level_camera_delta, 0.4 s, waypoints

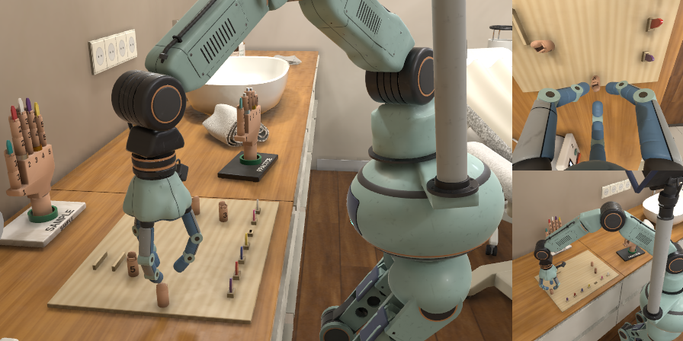R -142 405 658, 0 100 0, 72 0 -69, 29, tips 0 -23 147, 20 11 146, -19 11 147. Base. Camera 482, 0 36 93, 100 1 0

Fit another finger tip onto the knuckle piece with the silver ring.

R496539499500501500501t500500500i500500500m500500500 B500500500
